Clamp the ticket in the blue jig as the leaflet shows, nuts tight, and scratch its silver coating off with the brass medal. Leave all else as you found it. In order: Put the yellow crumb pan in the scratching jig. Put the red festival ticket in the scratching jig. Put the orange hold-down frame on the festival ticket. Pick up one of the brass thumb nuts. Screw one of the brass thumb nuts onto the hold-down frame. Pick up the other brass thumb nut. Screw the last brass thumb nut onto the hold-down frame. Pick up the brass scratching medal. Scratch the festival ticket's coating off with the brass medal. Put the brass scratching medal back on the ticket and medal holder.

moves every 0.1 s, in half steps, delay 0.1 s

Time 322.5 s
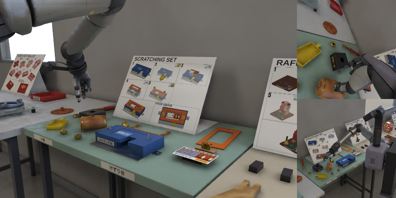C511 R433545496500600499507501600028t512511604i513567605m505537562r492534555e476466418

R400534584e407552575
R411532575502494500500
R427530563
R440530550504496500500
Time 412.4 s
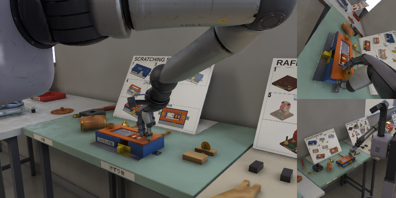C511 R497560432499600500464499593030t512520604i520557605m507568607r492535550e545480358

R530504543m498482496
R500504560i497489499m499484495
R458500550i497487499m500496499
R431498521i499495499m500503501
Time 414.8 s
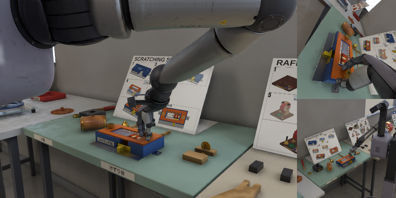C511 R498560433499600500464499593030t514521604i520558605m508569608r492534555e545481358

R528504543m497482496
R500504560i496490499m499484495
R459500548i496488499m499496499
R431498521i499496499m500503501
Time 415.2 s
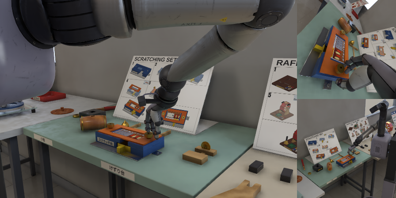C511 R503561439499600500465500594024t513520604i521561606m505554604r492534555e545479363

R436496479i501500500m500505502
R453496453t507506500i501502500m501504501
R488496444t512512500
R525498450
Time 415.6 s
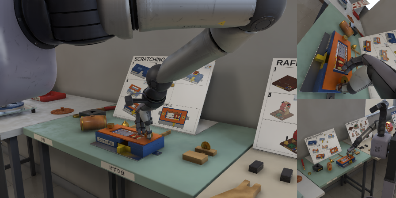C511 R494561438499600500465500594029t509515605i520557605m505557605r492534555e545480367

R545500473t501502500
R547500495t499499500
R549502511
R548504521m496487497
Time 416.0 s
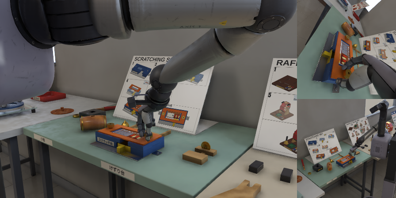C511 R498560433499600500464499593029t514521604i520558605m509569607r492534555e545481357

R530504543m497483497e500494538
R500504560i496491499m498484496
R459502548i497489499m500496499
R431498521i499496500m500502501
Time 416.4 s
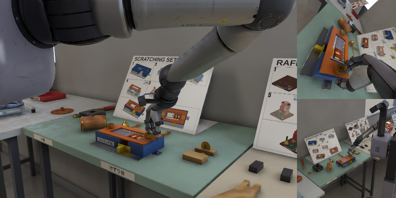C511 R503561437499600500465500594027t513520604i521563606m505557605r492534555e545480362

R436498479i500499500m501505501
R453496453t507507500i500501500m500504501
R490496445t512512500
R525498450i500501500
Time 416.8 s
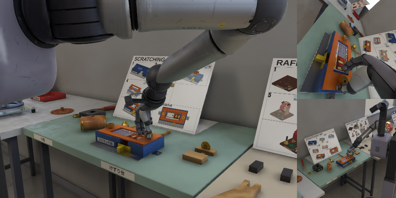C511 R494561438499600500465500594029t510516605i520557605m505558605r492534555e545481366

R545500471t501501500
R547500495t499499500m500499500
R549502511m499492498
R548504521m497485497
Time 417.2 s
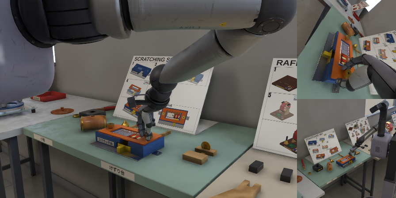C511 R498560433499600500464499593030t514521604i520558605m508570607r492534555e545482357

R530504543m498482496
R500504560i497491499m499484496
R459500548i497489498m500496499
R435498521i499496499m500503501
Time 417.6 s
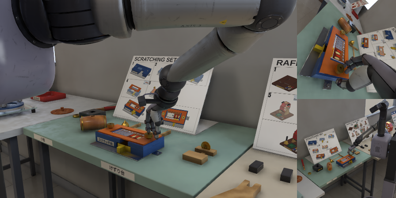C511 R503561439499600500465500594024t513521604i520560606m505554604r492534555e545480362

R461498488i500500501m500505502
R495498471t507507500i501502501
R509496475t511511500
R510498485t508510500
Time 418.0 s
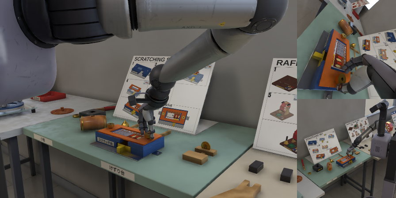C511 R498561439499600500465500594031t508514604i520558606m505557605r492534555e545481366

Rt505507500
hold
Rt501503499
R498498502t500502499
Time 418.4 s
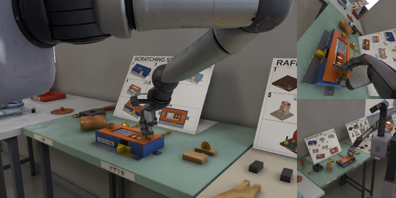C511 R499561438499600500465500594022t516523605i520558606m505558605r492534555e545481363

Rt499501499
Rt498500500
R498498504
Rt498500500
Rt497500500
hold
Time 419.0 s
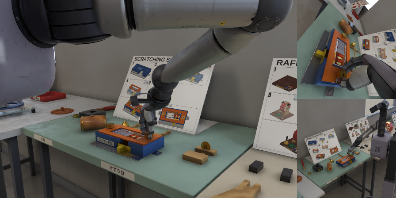C511 R499561438499600500465500594024t515521605i520558606m505558605r492534555e545481363

hold
R483500510t497501499
R468500515
R462498500
R468498478
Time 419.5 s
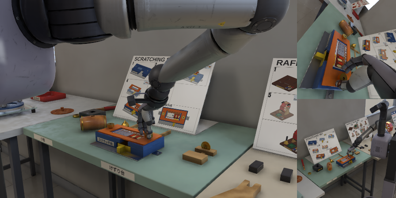C511 R496561439499600500465500594029t511516605i520558606m505558605r492534555e545481365

R495498467t500506499
R522500466t501502500
R538500482t501500501
R540500498t501499501
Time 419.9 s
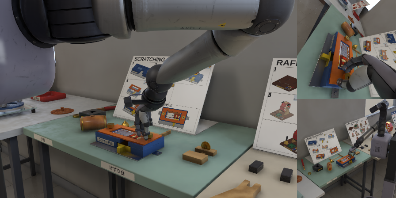C511 R496561434499600500465500594025t512522604i520558606m505560606r492534555e545482362

R541502510
R536502516m499491498
R521502532i499497499m500490497
R497500544i498493499m500493498
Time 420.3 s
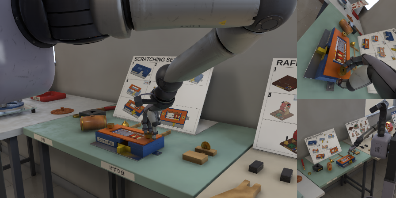C511 R501561436499600500465500593029t512521605i522564606m505561606r492534555e545481359

R466498537i498492499m500499500
R442498514i499498500m500502501
R442498482m500503501
R452498459t507506499i501502500
